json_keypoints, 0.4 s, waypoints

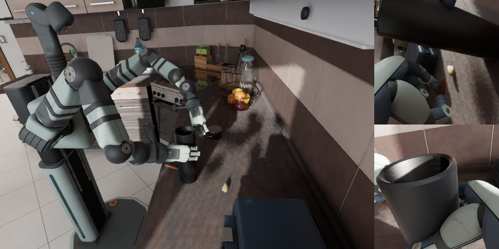R 545 -142 983, 18 83 -53, 98 -20 1, 66, tips 13 -5 105, 18 73 105, 4 75 105, -10 73 102. L 597 -49 975, 35 -2 -94, -12 99 -7, 0, tips 14 -29 90, 16 -47 91, 5 -37 56, -9 -35 49. Camera 642 -738 1431, -13 86 -50, 99 11 -7
{"right": {"points": [523.9, -241.1, 1046.9, 503.0, -133.0, 982.6, 587.3, -150.3, 983.8], "thumb": [13.2, -4.8, 104.7], "index": [17.7, 72.7, 105.3], "middle": [4.0, 75.0, 105.2], "ring": [-10.2, 72.9, 102.4]}, "left": {"points": [555.9, -46.5, 1087.9, 596.0, -39.3, 974.6, 598.6, -59.3, 976.0], "thumb": [14.3, -29.0, 90.1], "index": [15.6, -46.9, 90.9], "middle": [5.4, -36.7, 55.6], "ring": [-8.6, -35.4, 49.1]}}

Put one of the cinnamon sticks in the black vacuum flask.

{"right": {"points": [524.4, -241.1, 1046.3, 510.5, -134.5, 982.1, 580.2, -148.8, 982.7], "thumb": [13.1, 19.8, 106.8], "index": [17.0, 54.2, 103.6], "middle": [4.4, 65.1, 104.2], "ring": [-10.3, 68.3, 102.2]}, "left": {"points": [571.8, -77.2, 1206.4, 572.6, -75.0, 1086.0, 581.2, -93.0, 1087.4], "thumb": [14.5, -31.3, 89.0], "index": [15.5, -44.1, 89.6], "middle": [5.4, -36.7, 55.9], "ring": [-8.6, -35.3, 48.6]}}
